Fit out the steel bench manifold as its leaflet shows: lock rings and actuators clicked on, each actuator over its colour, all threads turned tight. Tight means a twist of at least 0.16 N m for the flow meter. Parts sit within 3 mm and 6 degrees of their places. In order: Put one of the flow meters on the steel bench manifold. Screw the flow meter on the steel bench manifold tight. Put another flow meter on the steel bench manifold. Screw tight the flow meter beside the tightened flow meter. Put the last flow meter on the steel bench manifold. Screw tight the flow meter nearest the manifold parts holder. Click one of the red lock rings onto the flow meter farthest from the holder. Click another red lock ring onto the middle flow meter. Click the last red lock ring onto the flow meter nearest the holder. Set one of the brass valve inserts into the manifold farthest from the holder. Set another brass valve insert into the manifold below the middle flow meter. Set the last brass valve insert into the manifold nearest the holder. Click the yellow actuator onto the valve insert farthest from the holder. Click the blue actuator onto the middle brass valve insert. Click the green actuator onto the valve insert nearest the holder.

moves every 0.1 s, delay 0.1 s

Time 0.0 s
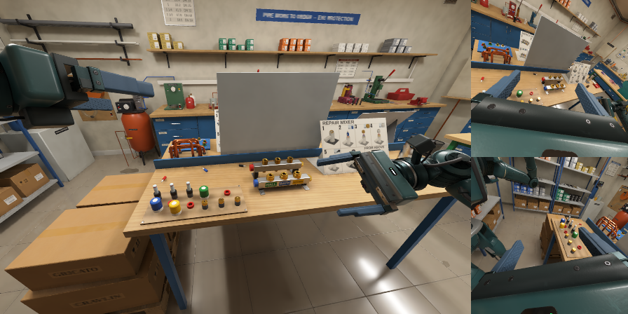C530 R552557319403524506495458591110e630569249 L454513324542524588590475464110e389560286 E500529

hold
R500497500 L500497500
R500490500e500491500 L500490500e500490500
R500482500e500482500 L500483500e500482500
R500478500e500479500 L500478499e500478501
R500478500e500480501 L500478500e501478501
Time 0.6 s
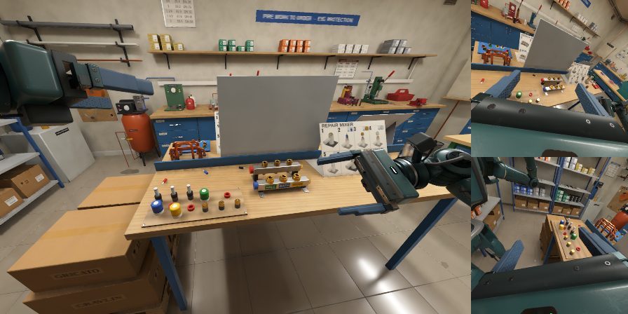C530 R552556319403524506495458591110e630569250 L454511324542524588590475464110e389559286 E500529

R500481500e500480500 L500481501e500481500
R500488500e500484498 L500488500e499488498
hold
hold
hold
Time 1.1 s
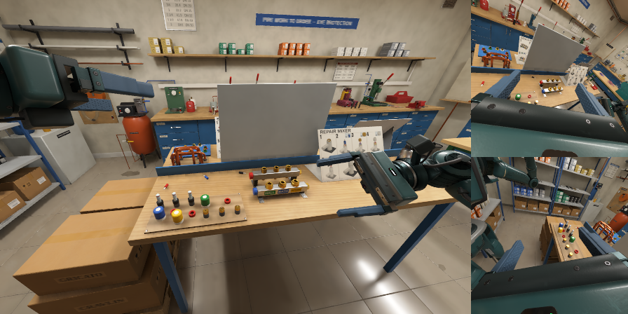C530 R552558319403524506495458591110e630569249 L454513324542524588590475464110e389561286 E500529

hold
hold
B502501503
B509503513
B519505528
B529509543
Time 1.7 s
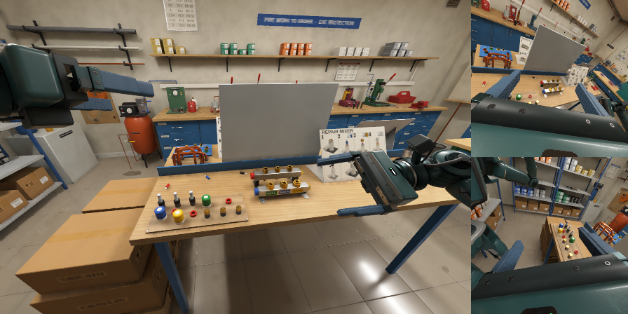C529 R552557319403524506495458590110e629569253 L454512324542524588590475464110e387561286 E500529

B537512555
B542514563
B545516568
B546517570
B544515567
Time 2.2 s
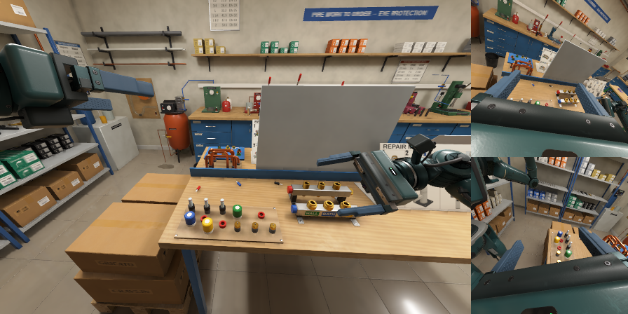C530 R552557319403524506495458591110e628569255 L454512324542524588590475464110e386560285 E500529

B540513561
B533511551
B525509539
B516505524
hold
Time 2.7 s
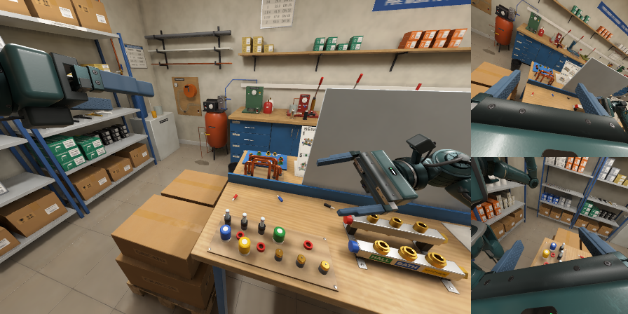C530 R552557319403524506495458591110e630569250 L454513324542524588590475464110e389560285 E500529

hold
hold
hold
hold
L500500501
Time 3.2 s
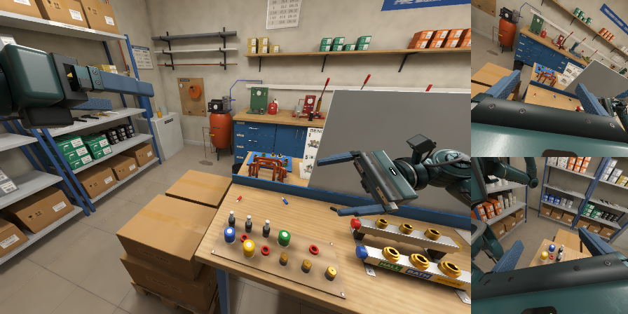C530 R552557319403524506495458591110e630569249 L454513324542524588590475464110e389560286 E500529

hold
hold
hold
E497502
E479512
E449530
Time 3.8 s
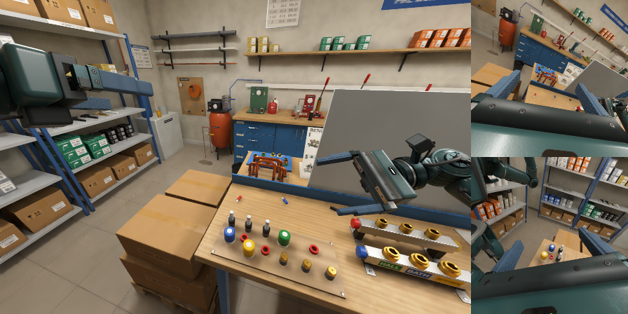C530 R550557320403524504493458590110e629569252 L452512323540524589591475466110e388560283 E499530

E417549
E397561
E395562
E412552
E444533
